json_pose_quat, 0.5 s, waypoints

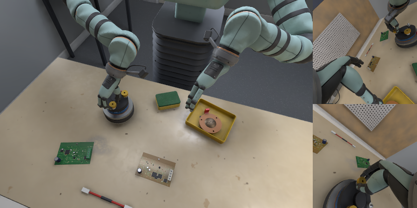R 576 -140 862, 0 0 -100, 91 -42 0, 17, tips 14 24 104, 18 54 106, 3 54 105. L 515 132 953, 1 0 -100, -93 35 -1, 81, tips 13 16 100, 18 -95 101, 3 -95 102. Base. Camera 851 103 1353, -54 -17 -82, -32 95 2
{"right": {"position": [0.576, -0.140, 0.862], "rotation": [0.003, -0.844, -0.536, 0.000], "gripper": 0.017, "thumb": [0.014, 0.024, 0.104], "index": [0.018, 0.054, 0.106], "middle": [0.003, 0.054, 0.105]}, "left": {"position": [0.515, 0.132, 0.953], "rotation": [0.003, -0.568, 0.823, -0.004], "gripper": 0.081, "thumb": [0.013, 0.016, 0.100], "index": [0.018, -0.095, 0.101], "middle": [0.003, -0.095, 0.102]}, "base": [0.000, 0.000, 0.000]}

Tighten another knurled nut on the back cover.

{"right": {"position": [0.575, -0.141, 0.863], "rotation": [0.000, -0.934, -0.356, -0.001], "gripper": 0.003, "thumb": [0.015, 0.044, 0.098], "index": [0.017, 0.041, 0.101], "middle": [0.004, 0.049, 0.103]}, "left": {"position": [0.515, 0.131, 0.953], "rotation": [0.003, -0.565, 0.825, -0.002], "gripper": 0.080, "index": [0.018, -0.096, 0.100], "middle": [0.003, -0.094, 0.103]}, "base": [0.001, 0.000, 0.000]}
